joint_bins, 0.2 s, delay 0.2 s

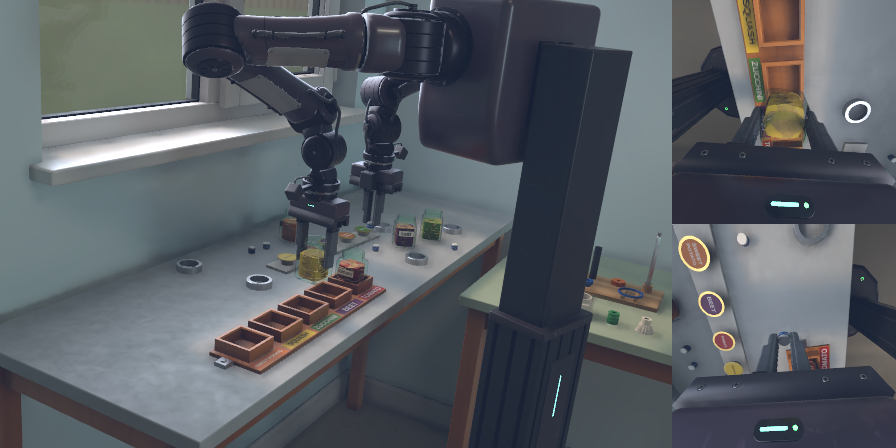R joints 85 25 -109 108 -71 -12 70, 378 -64 945, 1 0 -100, -97 -22 0, 15. L joints 88 60 -124 136 -64 -26 79, 261 211 939, 0 0 -100, 99 16 0, 56. Torso joints 854. Base. Camera -722 1136 1421, 68 -67 -29, -68 -73 9

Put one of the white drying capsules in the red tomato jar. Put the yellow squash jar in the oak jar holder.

125 96 129 119 124 128 146 24 108 167 136 121 147 128 85 104 128 128 128 128
